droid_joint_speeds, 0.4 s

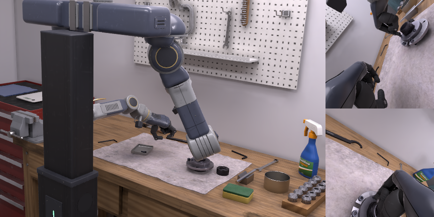R joints 49 26 -89 93 -6 -73 61, 483 -132 66, 0 1 -100, 96 -27 0, 0, tips 21 44 80, 18 43 122, 6 44 74, -10 40 66, -22 39 60. L joints 56 -3 -63 92 29 -42 -62, 494 71 72, 42 1 -91, -61 74 -27, 8, tips 17 -30 106, 18 -64 108, 7 -43 74, -10 -40 66, -21 -39 60. Torso joints 789. Base. Camera -932 -956 677, 78 57 -26, 60 -80 4

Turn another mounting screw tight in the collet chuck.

[-1.33, 0.22, 0.95, -0.57, -0.05, -1.11, 1.63, 1.00, 0.000, 0.000, 0.000, 0.001, -0.006, -0.002, 0.000, 0.000, 0.000, 0.000, 0.000, 0.000, 0.000, 0.000, 0.000, 0.00, 0.00, 0.00, 0.01, 0.00, -0.01, 0.00, 0.91, 0.000, 0.000, 0.000, 0.000, 0.000, 0.000, 0.000, 0.000, 0.000, 0.000, 0.000, 0.000, 0.000, 0.000, 0.000, -0.002, 0.000, 0.000, 0.000]
